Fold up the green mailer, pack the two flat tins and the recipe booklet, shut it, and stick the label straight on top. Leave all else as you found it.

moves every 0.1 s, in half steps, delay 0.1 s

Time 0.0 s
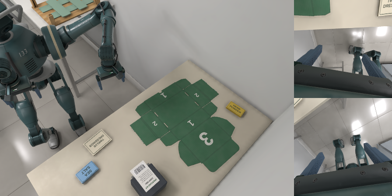C555 R367707387499600500411500454110e298664361 L460721423499600500411499455110e450666498

hold
R500494500 L500494500
R500480500e500482500 L500480500e500482500
R500464500e500464500 L500464500e500464500
R500454500e500454500 L500454500e500454500
R500458500e500456500 L500458500e500456500
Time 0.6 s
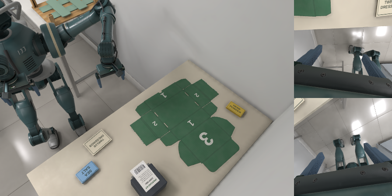C555 R367700387500600500411500454110e298657361 L460714423499600500411499455110e450659498

R500468500e499464498 L500468500e500464500
R500484500e499480498 L500486500e500480500
R500496500
L500500500
hold
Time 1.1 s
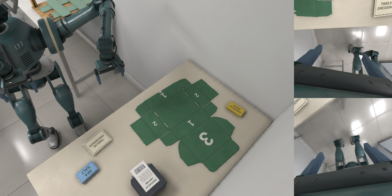C555 R367695387499600500411500454110e298652361 L460710423499600500411499455110e450654498

hold
hold
L501500502
L504500503
L506502506498498501500
L509502509497494502500e499506514
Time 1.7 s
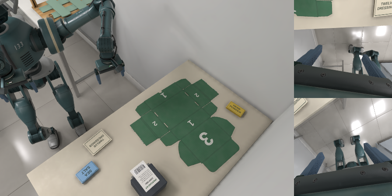C555 R367695387499600500411500454110e298652361 L460710424499600500411499455110e450655499

L512502514497494502500e498506517
L513504515497494502500e498510522
L514506517495492503500e500516525
L518508520493492504500e500520528
L518512520493492504500e498520529
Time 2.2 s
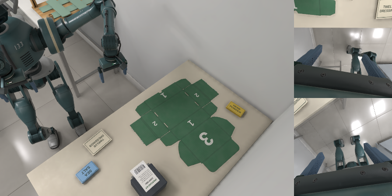C555 R367695387499600500411500454110e298652361 L464711428497600495414495449110e450659505

L515516519491490505500e500526528
L513518518492490507500e501532527
L512522516491492509500e502536524
L509528511490494510500e502540524
L505532504490494510500e503542521
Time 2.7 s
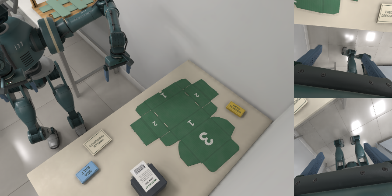C555 R367695387499600500411500454110e298652361 L467716432491599487419485443110e450668512

L499534498490494510500e505546513
L495536491489496513500e508554507
L490538483489498513500e510554501
L483538473489502513500e510548494
L476536465491504512500e515548485
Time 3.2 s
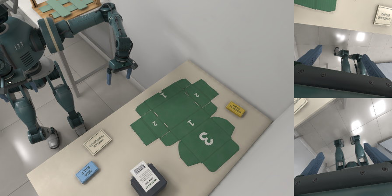C555 R368695387500600500411500454110e298652361 L466725430481595476424470443110e452681513

L472532458492506511500e514550476
L468528451491508509500e515546469
L465526446491512508500e516542463
L461520442492514507500e517536456
L460514440495514503500e517522452
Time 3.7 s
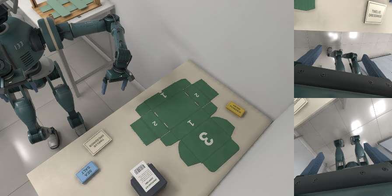C555 R367695387499600500411500454110e298652361 L457733417470591471422459452110e456693504

L458510441496516500500e516506450
L457504444496516497500e515498448
L458500446497516495500e513492449
L462498448497518495500e511490446
L466494452498518492500e508486449
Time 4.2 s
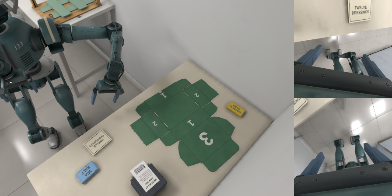C555 R367695387499600500411500454110e298652361 L446735402467590473415459466110e460693490

L470492459500516488500e507480450
Re500500500 L473492465499514487500e502472455
L478490469499512487500e500470459
L484488472501510486500e499468466
L489488476501510486500e499466469
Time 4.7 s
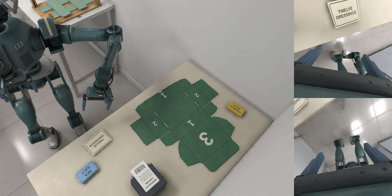C555 R367695387499600500411500454110e298652361 L439733392474594477408469478110e460685478

L494490481502508487500e497466474
L496490484502508487500e496468477
L498490488502506487500e495472480
L500488488500504488500e495472482
L501490490500504491500e496478489
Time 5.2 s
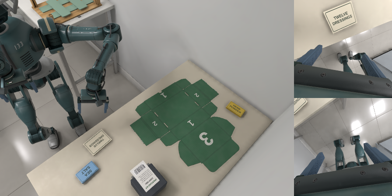C555 R367695387499600500411500454110e298652361 L438730387484597480403481484110e459677472

L502494495501502493500e496484489
L503496496502502495500
hold
L500498500499500498500
hold
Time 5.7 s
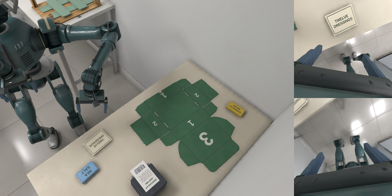C555 R367695387499600500411500454110e298652361 L438729386489598481402486486110e459675471

hold
hold
hold
R501502506504502500500
R503502514508508498500
R505502520514512497500e496502497
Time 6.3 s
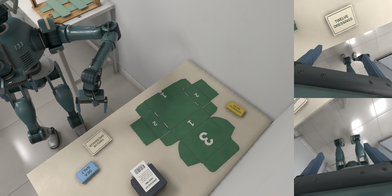C555 R368695389500600503410501456110e298653361 L438729386489597481402486486110e459675471

R507502528520516495500e495500498
R507502537526522497500e494502497
R509500545531528499500e495506496
R513494552537532500500e493508495
R516488557544538501500e490508494
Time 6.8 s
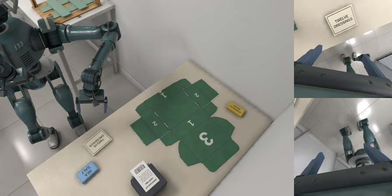C555 R370695399505596527403511479110e297654360 L438729386489598481402486486110e459675471

R520480560549544502500e489508492
R523472561554548506500e489510492
R527460561560554512500e489510492
R533448555567558517500e486512492
R537438546573562523500e486512492
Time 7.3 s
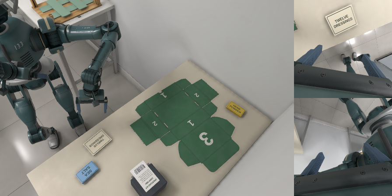C555 R377686415521572566405500530110e293656358 L438729386489597481402486486110e459675471

R544428533579564531500e486514492
R553420516585566537500e486514492
R557418496589566544500e484514493
R561418473597566551500e482514492
R565424448605566556500e481516490
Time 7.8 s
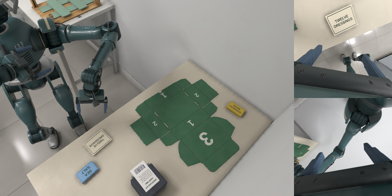C555 R391665418550523583446432551110e289659356 L438729386489597481402486486110e459675471

R565438424609564560500e483518491
R564458402613560563500e482518492
R559480384619558564500e483516494
R560506370620560563500
R561536367614560560500
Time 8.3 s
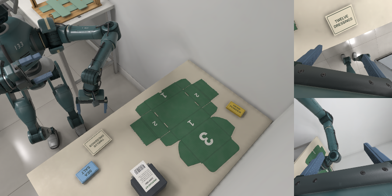C555 R408656391588491547510407464110e285663354 L438729386489597481402486486110e459675471

R559562373605560556500
R547582384598562553500 L502500499
R529600397593562551500
R511614409590562550500e527512499
R495624425587562550500e526504501
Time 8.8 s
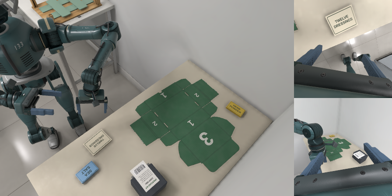C555 R419679361598521497501481402110e291667354 L438728386489597481402486486110e459675471

R478622444578562548500
R463616454568562547500
R451602458555560545500
R446586466542554543500e522512502
R442574471534550540500e519514501
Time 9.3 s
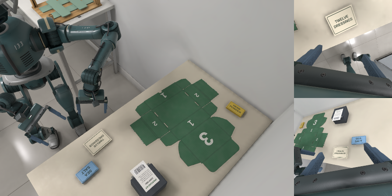C555 R410708348570567476447527420110e296669354 L438729386489597481402486486110e459675471

R440564479529548539500e519516501
R438554487525546536500e517510502
R438546496521542534500e517510502
R441540501519538533500e517512502
R445532504515536531500e515510503
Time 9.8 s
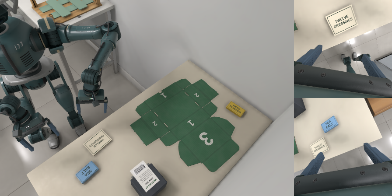C555 R394723345533591474413519455110e301673354 L438728386489597481402486486110e459675471

R448524506513532527500e513508502
R451518507512526525500e510508501
R458512507510522522500e510506501
R465510508506520519500e508504502
R473506508504516516500e508504502
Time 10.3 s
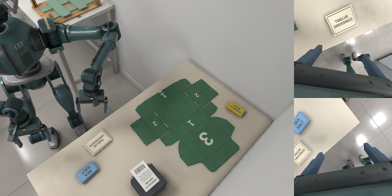C555 R382728347506598479402502478110e304675355 L438728386489597481402486486110e459675471

R478504506505512513500
R484502504505508509500
R492502502
hold
hold
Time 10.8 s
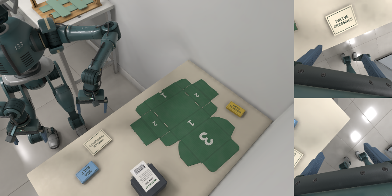C555 R379729348498598482401495484110e304675355 L438728386489597481402486486110e459675471

hold
B504503503
B512507509
L502502499 B521513517
B528519523
B535524529
B542528534
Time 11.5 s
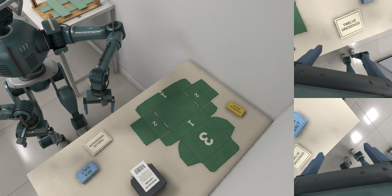C555 R395728345499598482402496479110e324675347 L452728387490598480403486481110e470675473

B547531538
B551535541
B554537544
B556539547
B558540548
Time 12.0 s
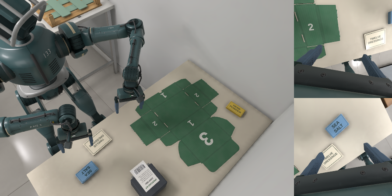C555 R441728343502598482407495464110e373675333 L491728392493597479407486466110e497675480

B556539546
B555537545
B551535542
B547532539
B543529535
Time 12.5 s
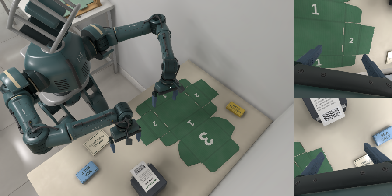C555 R492729348505598483414495449110e425675327 L533729405497597478414486451110e524675493

B537525530
B531520525
B523515519
B515509512
hold
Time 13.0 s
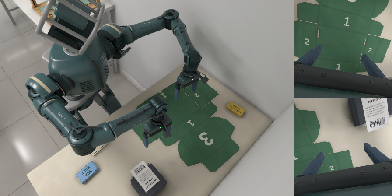C555 R521729355506598483419495441110e452675327 L556729415499597478419486443110e536675501

R496498500500500500500
hold
R500500500
hold
hold
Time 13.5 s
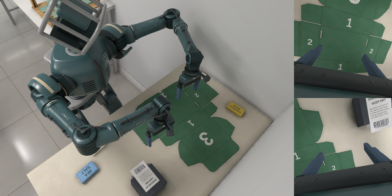C555 R521728355506598483420495441110e452675327 L557729416499597478419486443110e536675500

hold
E499500
E483506
E455516
E424527
E406534
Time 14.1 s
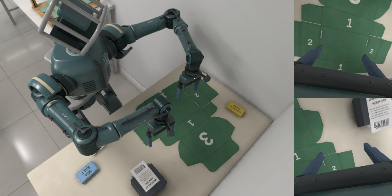C555 R521729355506598483420495441110e452675327 L557729416499597478419486443110e536675500

E408533
E432525
hold
hold
hold
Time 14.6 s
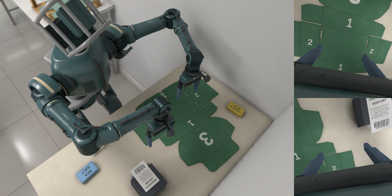C555 R521729355506598483420495441110e452675327 L557729416499597478419486443110e536675500

hold
hold
hold
R500506500500500500460 L500506500500500500460
R499532503500500500460 L499532503500500500460
R501562506500500500460 L500562507500500500460
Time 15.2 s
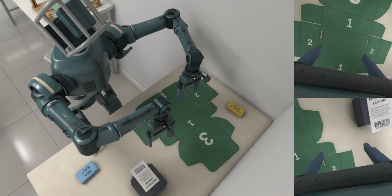C555 R521731355506598483420495441100e452677327 L557731416499597478419486443100e537676501

R502586508500498500460 L500584512500498500460
R502594511500498500460 L500592512500498500460
R501582509500500500460e507534505 L499582510500500500460
R501562506500500500460e506524506 L500562507500500500460e502514499
R501534502499500498460 L500534504500500500460
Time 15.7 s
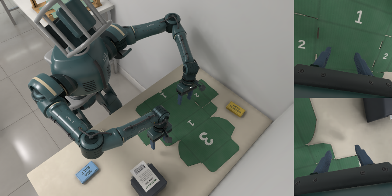C555 R522752357506598483420495440055e454687328 L556752419499598478420486442055e537683502

R500510500500500500460 L500508500500500500460
R498500501500500500460 L500500500500500500460
R499500503500500500463 L500498500500500500463
R500500500
hold
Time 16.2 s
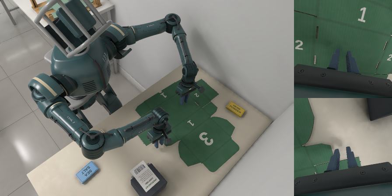C555 R522754357506598483420495440010e455688328 L556753419499598478420486442010e537683502

L500500500
hold
hold
hold
R499510503 L500514500
R499520505 L500528500
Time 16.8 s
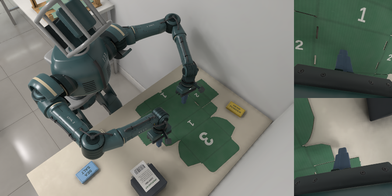C555 R522754357506598483420495440000e455688328 L556754419499598478420486442000e537683502

R499526505 L500534500
R499522503 L500532500
R499520503 L500526500
R502516503 L500520500
R507510505 L500518500
